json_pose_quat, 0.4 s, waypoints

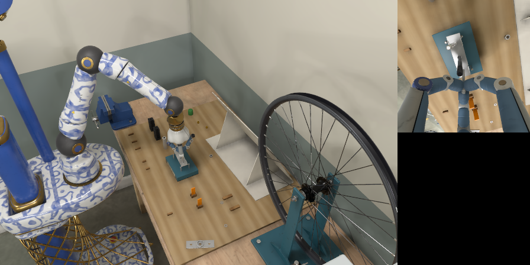R 456 -126 136, 6 3 -100, 66 -75 2, 1, tips 0 -8 132, 7 4 132, -8 4 132. Base. Camera 127 -1099 1140, 29 69 -66, 90 -42 -4
{"arm": {"position": [0.456, -0.126, 0.136], "rotation": [0.005, -0.935, -0.352, -0.035], "gripper": 0.001, "thumb": [0.000, -0.008, 0.132], "index": [0.007, 0.004, 0.132], "middle": [-0.008, 0.004, 0.132]}, "base": [0.000, 0.000, 0.000]}

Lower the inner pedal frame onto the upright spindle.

{"arm": {"position": [0.461, -0.127, 0.136], "rotation": [0.030, -0.932, -0.362, -0.008], "gripper": 0.000, "thumb": [0.000, 0.002, 0.125], "index": [-0.007, -0.004, 0.120], "middle": [0.008, -0.004, 0.119]}}
